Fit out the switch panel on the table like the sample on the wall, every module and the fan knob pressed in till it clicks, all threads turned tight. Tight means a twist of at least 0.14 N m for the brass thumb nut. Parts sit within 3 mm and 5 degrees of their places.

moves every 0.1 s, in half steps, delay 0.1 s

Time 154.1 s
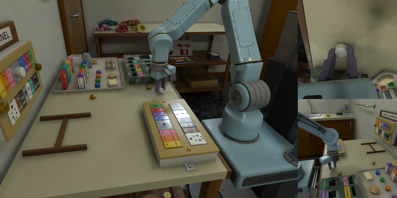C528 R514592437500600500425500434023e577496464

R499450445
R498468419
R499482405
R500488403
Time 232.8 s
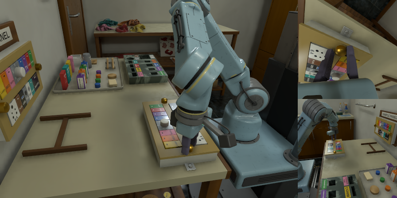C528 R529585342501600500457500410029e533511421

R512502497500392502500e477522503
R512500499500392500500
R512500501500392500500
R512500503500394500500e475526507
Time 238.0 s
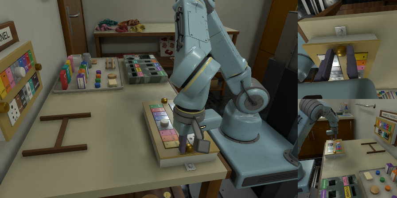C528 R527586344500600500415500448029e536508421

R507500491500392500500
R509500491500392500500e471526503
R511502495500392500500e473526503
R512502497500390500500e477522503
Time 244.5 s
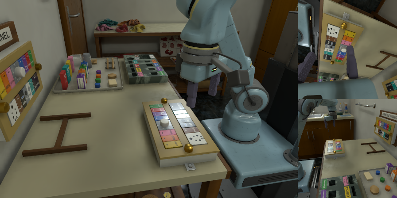C528 R528553343500600500428500431072e548500422

hold
hold
hold
hold
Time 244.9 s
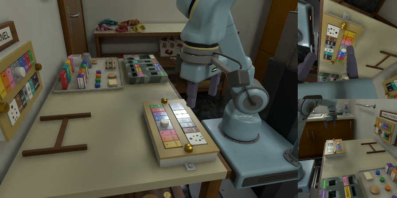C528 R528553343500600500428500431072e548500422

done
